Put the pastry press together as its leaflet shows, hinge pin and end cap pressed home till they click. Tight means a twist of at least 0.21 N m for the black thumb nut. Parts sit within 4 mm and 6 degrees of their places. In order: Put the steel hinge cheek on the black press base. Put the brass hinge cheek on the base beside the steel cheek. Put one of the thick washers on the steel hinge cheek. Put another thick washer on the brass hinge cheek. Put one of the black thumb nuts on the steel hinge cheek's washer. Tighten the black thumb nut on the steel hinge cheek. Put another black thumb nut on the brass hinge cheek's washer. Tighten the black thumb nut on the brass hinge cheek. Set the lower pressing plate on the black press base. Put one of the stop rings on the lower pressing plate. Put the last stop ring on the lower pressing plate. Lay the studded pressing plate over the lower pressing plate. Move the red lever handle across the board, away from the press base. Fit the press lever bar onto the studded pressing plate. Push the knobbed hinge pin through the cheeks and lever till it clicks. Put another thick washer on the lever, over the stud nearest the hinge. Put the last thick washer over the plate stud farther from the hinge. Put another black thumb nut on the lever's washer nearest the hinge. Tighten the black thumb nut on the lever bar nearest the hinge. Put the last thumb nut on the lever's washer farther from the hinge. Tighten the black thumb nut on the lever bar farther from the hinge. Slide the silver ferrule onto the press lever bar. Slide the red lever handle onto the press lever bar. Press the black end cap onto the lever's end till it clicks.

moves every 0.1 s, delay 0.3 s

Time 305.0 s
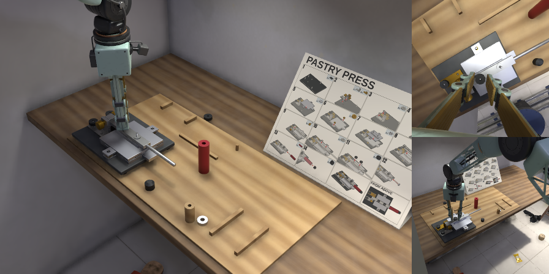C537 R441682518500600500512500401033e377529446

R500500500500460500500
R500500500501460500500
R500500500501460500500
R500500500500460499500
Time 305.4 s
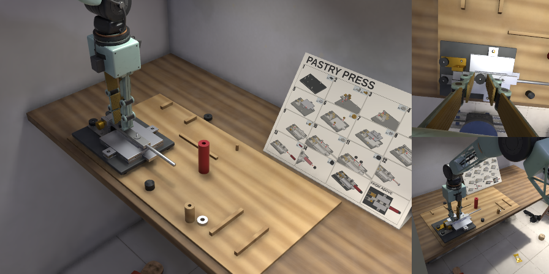C537 R441682518500600500573500431033e377529446

R500500500500460499500
R500500500500460500500
R500500499500460500500
R500501500500460500500
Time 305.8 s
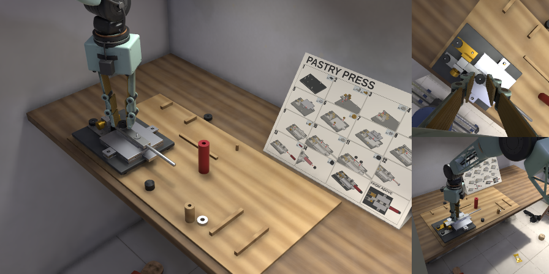C537 R441682518500600501599500486033e377529445

R500500500500459500500
R500500500500460500500
R500500500500460499500
R500500500500460499500
